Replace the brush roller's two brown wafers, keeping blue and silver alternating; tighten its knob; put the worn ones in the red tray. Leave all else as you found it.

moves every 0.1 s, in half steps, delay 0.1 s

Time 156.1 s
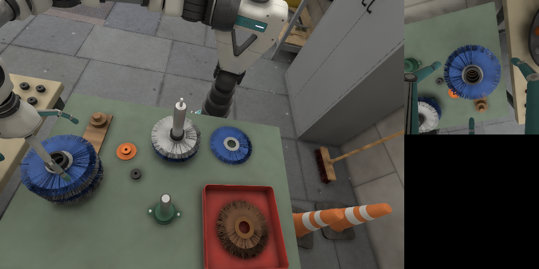C557 R418641311500600500431500573175t500412698i594554694m405555693e418573401

Rt500515503i492495505m509495505
Rt500515502i495496503
Rt500515501i497498501
Rt500515501
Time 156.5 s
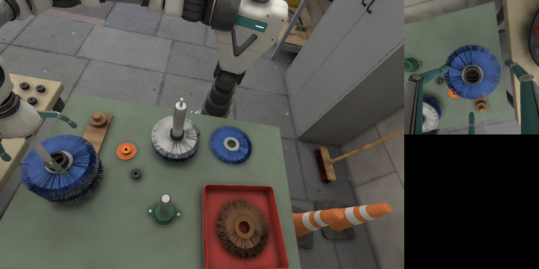C557 R418641311500600500431500573163t500432702i584549699m415549699e418573401

R494492510492498494500t500529499
R481480523477496479500t500529498
R466470538464496464500t500529496
R458462548456496456500t500527494
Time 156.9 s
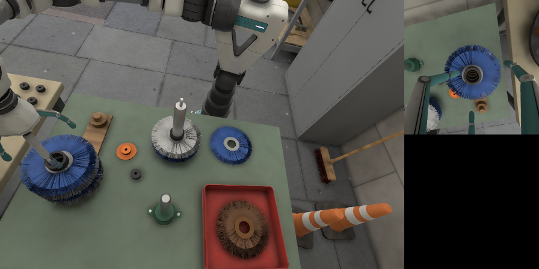C557 R417640312504600496431505572140t500463702i583548699m416549700e417574404

R453462550452494454500t500524495
R456462548452494452500t500520496
R458466548452496452500t500518496
R460470548452498452500t500518495
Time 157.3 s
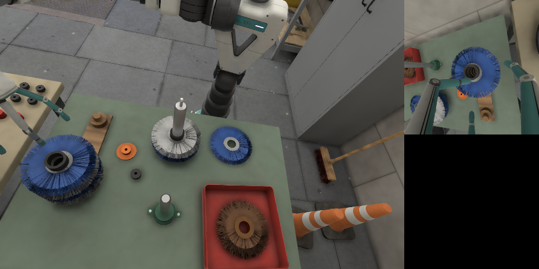C557 R412634318529591472435541564119t500494696i583548699m416549700e411581425

R462480548452502452500
R466492548450506451500
R474508549450510453500
R481522549452516456500
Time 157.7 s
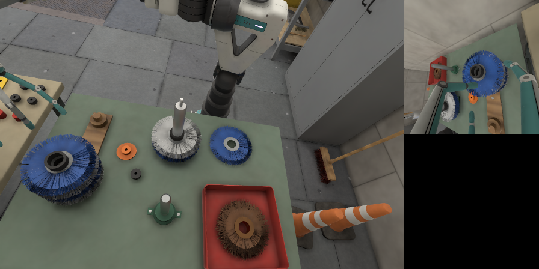C557 R407629324552569450450572548124t500512691i583548699m416549700e410587441

R491540550452524458500
R500558548454532462500
R508576548456540466500
R516588547457544472500
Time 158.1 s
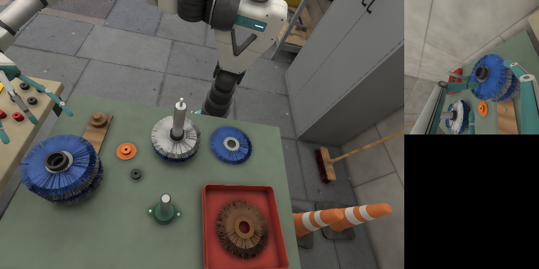C557 R405633330559538429475592529124t500512691i583548699m416549700e412588457

R518588539463542476500
R519576525469536482500
R520554501479528489500
R523530475486518493500
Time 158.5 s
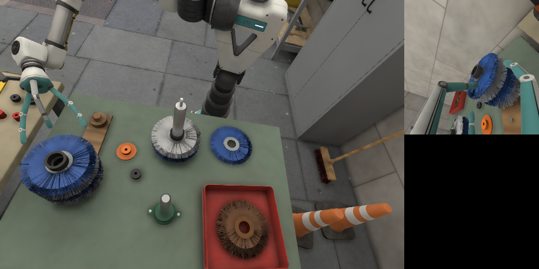C557 R407646335545513411494599511124t500512691i583548699m416549700e415588467

R526512453
R531502437
R531498434
R529496437
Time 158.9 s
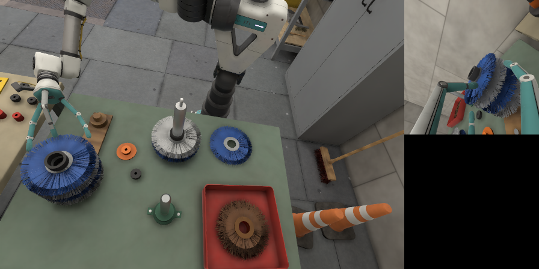C557 R410650329538506408498600505124t500512691i583548699m416549700e414589463

R522496453
R515496473
hold
R504496498
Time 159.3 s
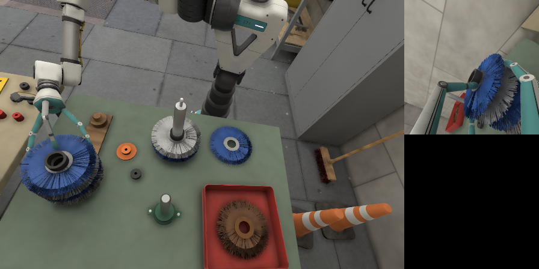C557 R413650320538506408498600505124t500512691i583548699m416549700e412591458

hold
hold
hold
Rt500513492i495497500m504498500
Rt500523485i488493503m511494503
